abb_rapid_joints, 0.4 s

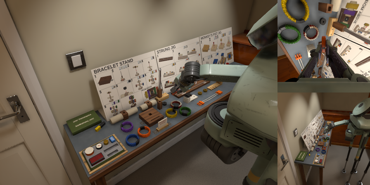R joints 113 103 -75 140 -108 77 -47, 569 -298 944, 47 -42 -78, 84 -6 55, 11. Torso joints 618. Base. Camera 162 450 1474, 58 -61 -54, -74 -66 -5
MoveAbsJ [113.4,102.5,-74.9,139.5,-107.7,76.9,-46.8], vmax, fine, tool0;
g_MoveTo 11.4;
Set_torso [617.8];
Set_base [0.0,0.0,0.0];

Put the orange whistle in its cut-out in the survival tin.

MoveAbsJ [101.7,105.3,-70.6,137.1,-88.2,82.3,-38.8], vmax, fine, tool0;
g_MoveTo 6.9;
